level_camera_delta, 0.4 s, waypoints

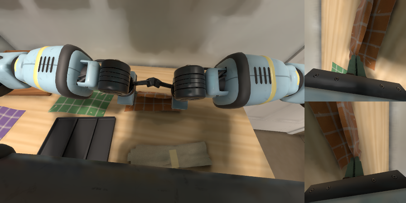R 98 367 281, 5 87 49, 9 -50 86, 2. L -79 365 297, 5 87 49, -9 49 -87, 2. Base. Head 5 55. Camera 429, 0 82 57, 100 0 0

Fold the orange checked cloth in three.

R498513485509500499499 L498513487508500499499 B500500500
